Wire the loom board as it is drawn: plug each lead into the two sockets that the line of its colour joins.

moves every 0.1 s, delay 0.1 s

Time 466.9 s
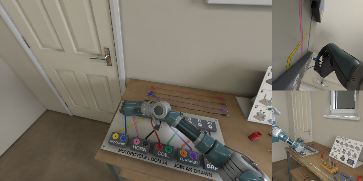C544 R489629349459548578410495456000t517535606i519554608m506545563r490544556l478541551e586609266

Rt501507497i502492495
R498500501t501506498
R498501502i500493495
Rt501507497i500492495
R499501500t502509496i501491494
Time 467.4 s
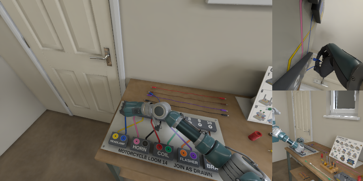C544 R490630349460549577410495456000t517535607i519554608m506545563r490544556l478541551e586610266

R499501499t502506497i502494496
hold
Rt502507497i502493496
Rt502508496i501492495
Rt501509496i500490494
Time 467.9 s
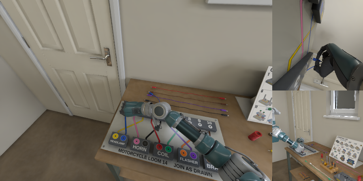C544 R489630349459548577410495456000t517535607i521554608m506545563r490544556l478541551e586610266

Rt501511495i500489493
Rt502512494i499488492
Rt503513493
Rt504511494i500489493
R498499499t503507496i501493495
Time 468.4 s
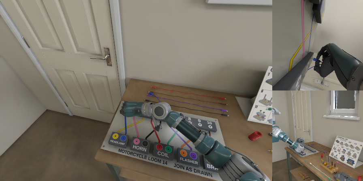C544 R490630349460549577410495456000t517535607i519554609m506545563r490544556l478541551e586610266

Rt502506497i501494496
Rt502507496i502493495r500499500
R498500498t502512494i502489493m500500501r500499501l500500501
R499500497t502515492i503486490
R499502497
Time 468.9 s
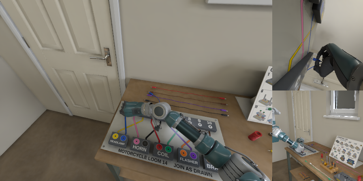C544 R489630349459548578410495456000t518535607i520554608m506545563r490543556l478541551e586610266

R499503498m500500499
R499505499500500501500t503517491i503484489r499501499
R500507499499500501500t504519489i504482487
R500509499499500501500t504522486i505480484l500500499
R500511499499500501500t505524483i506477481
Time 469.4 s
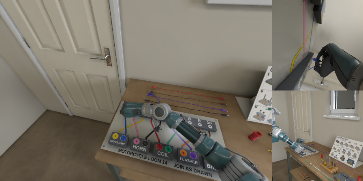C544 R490631349459548578410494456000t517535607i519554609m506545563r490543556l478541551e586611265

R500512499t505527481i506475478
R501509499499500500500t506529478i507474475
R500509498t506528479
R499509498
hold
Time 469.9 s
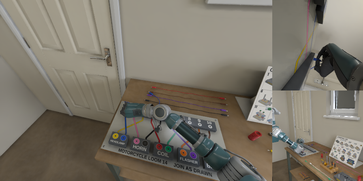C544 R490632349458547578410493456000t516537606i518555609m506545563r489543556l478541551e586612265

hold
R498504498499500498500
R497500498500500497500e504494503
R497498498
hold
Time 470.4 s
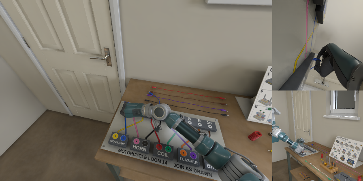C544 R490632349460549577410495456000t516537606i519555609m506545563r489543556l478541551e586611265

R498498498
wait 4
Rt503515491i503484488
Rt499500500i500499500
Rt500499500i500501500
Rt500498500i499502500
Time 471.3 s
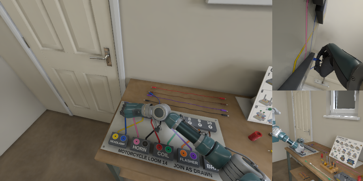C544 R490632348460548578410495456000t517536607i519555609m506545563r489543556l478541551e587610265

Rt500498499i499503500
Rt500497500i500504500
Rt500492500i499509499m500499504r500498503l501499503
Rt500493501m500499506r500499503
Rt501497500m500500506r500498506l501498506
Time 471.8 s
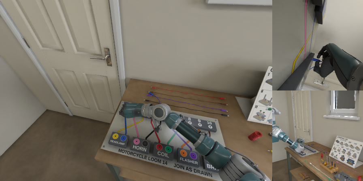C544 R490632348459548578410495456006t516531607i518560609m506544563r489543556l478541551e587610265

Rm500500506r500499504l500499503
Ri500500499m500500506
Rr500500502l500500502
R501497495
R505491487r500500502
